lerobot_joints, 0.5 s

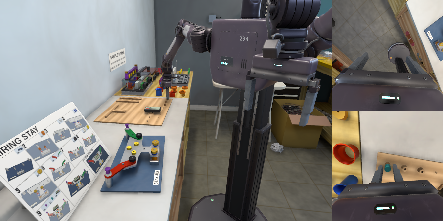R joints 70 125 -143 69 -23 31 -94, -127 -695 902, 0 0 -100, 60 80 0, 28. L joints -26 138 34 104 -77 40 133, 460 302 1249, 0 0 -100, 0 -100 0, 110. Torso joints 850. Base. Camera 935 471 1441, -62 -69 -39, -74 67 -2
{"right_j1.pos": 69.8, "right_j2.pos": 124.8, "right_j3.pos": -143.2, "right_j4.pos": 69.2, "right_j5.pos": -23.1, "right_j6.pos": 30.9, "right_j7.pos": -94.3, "right_grip.pos": 26, "left_j1.pos": -25.6, "left_j2.pos": 137.9, "left_j3.pos": 34.2, "left_j4.pos": 103.5, "left_j5.pos": -76.9, "left_j6.pos": 40.3, "left_j7.pos": 133.4, "left_grip.pos": 100, "t1.pos": 850.3, "forward.pos": 0.0, "left.pos": 0.0, "turn_left.pos": 0.0}

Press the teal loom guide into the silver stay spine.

{"right_j1.pos": 70.9, "right_j2.pos": 124.8, "right_j3.pos": -144.3, "right_j4.pos": 68.7, "right_j5.pos": -22.3, "right_j6.pos": 30.8, "right_j7.pos": -94.2, "right_grip.pos": 0, "left_j1.pos": -25.6, "left_j2.pos": 137.9, "left_j3.pos": 34.2, "left_j4.pos": 103.5, "left_j5.pos": -76.9, "left_j6.pos": 40.3, "left_j7.pos": 133.4, "left_grip.pos": 100, "t1.pos": 850.3, "forward.pos": 0.1, "left.pos": 0.1, "turn_left.pos": 0.0}
